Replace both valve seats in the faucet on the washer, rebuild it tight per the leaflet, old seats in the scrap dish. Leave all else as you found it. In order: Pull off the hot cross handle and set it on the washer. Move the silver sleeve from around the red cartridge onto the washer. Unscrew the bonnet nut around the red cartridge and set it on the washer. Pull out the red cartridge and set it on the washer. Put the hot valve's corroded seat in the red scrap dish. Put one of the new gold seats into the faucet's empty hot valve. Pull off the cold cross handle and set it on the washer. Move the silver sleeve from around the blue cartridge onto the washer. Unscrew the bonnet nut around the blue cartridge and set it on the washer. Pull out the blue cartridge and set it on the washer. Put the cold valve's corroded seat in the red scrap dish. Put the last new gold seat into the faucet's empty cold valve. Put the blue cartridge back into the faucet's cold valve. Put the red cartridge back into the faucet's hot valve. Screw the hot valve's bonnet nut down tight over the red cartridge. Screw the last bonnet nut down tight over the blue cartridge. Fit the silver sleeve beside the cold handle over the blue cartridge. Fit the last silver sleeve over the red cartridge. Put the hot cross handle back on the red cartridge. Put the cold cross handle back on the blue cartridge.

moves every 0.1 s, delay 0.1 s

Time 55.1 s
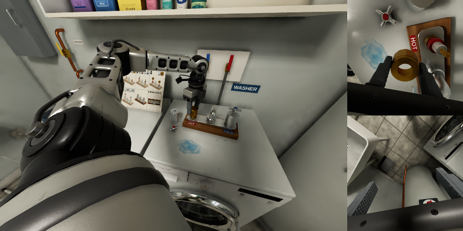C538 R609519210500600500442500581110e576484149 L523587366500600500574500568048e454522346 E555538

L497517490500518500500
L497518492500519500500
L497519493500519500500
L498519495500519500500e499510501
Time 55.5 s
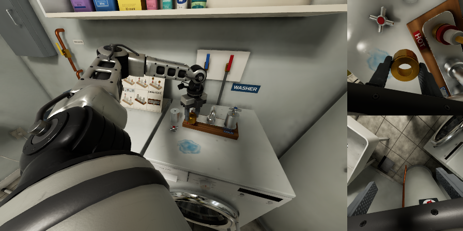C538 R609519210500600500442500581110e576484149 L522594362500600500588500547048e453525346 E555538

L499517496500519500500e500509501
L500515497500518500500
L500514499500517500500
L500517500500511500500
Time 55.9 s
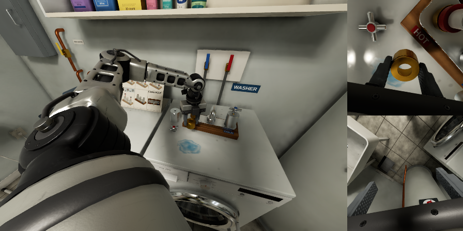C538 R609518210500600500442500581110e576484149 L521603360500600500599500517048e453528346 E555538

L500519500
L500517500
L500513500
L500513500
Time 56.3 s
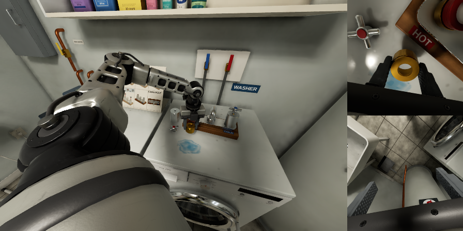C538 R609518210500600500442500581110e576484149 L521610360500600500599500510048e455530347 E555538

L500515500
L500513500
L500508500
hold
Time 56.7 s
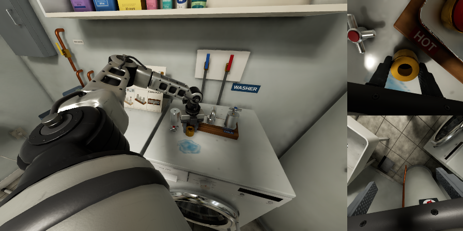C538 R609518210500600500442500581110e576484149 L521616360500600500599500510048e456532347 E555538

hold
hold
L500501500500500500513
hold
hold
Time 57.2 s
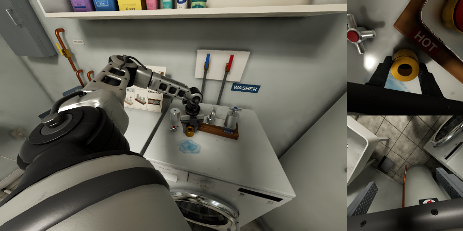C538 R609518210500600500442500581110e576484149 L521617360500600500599500510061e456532347 E555538

hold
L500495500
L500485500
L501477502500498500500
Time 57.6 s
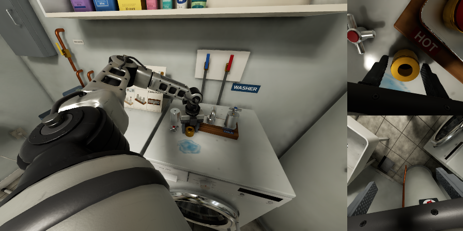C538 R609518210500600500442500581110e576484149 L521617360500600500599500510061e456532347 E555538

L502473506500495500500
L504470514500493500500
L507467522500493500500
L509467526499493500477e512488501
